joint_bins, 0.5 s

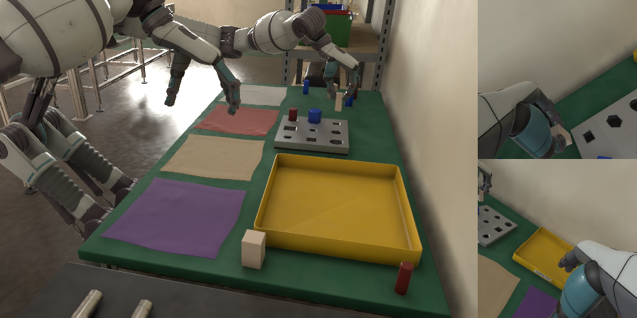R joints 101 76 -49 136 -111 87 -124, 584 -302 1036, 0 0 -100, 100 0 0, 119, tips 21 -13 152, 30 130 154, 6 130 155. L joints 97 41 -55 93 46 -77 42, 892 202 911, 3 -3 -100, -100 2 -4, 13, tips 21 -39 153, 30 -74 155, 6 -72 154. Torso joints 350. Base. Camera 840 -1034 1303, -20 86 -47, 97 23 0

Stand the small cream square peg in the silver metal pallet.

128 128 128 128 128 128 128 255 128 128 128 128 128 128 128 128 128 127 113 121 130 105 111 165 1 128 128 128 128 128 128 128 128 128 128 128 128 128
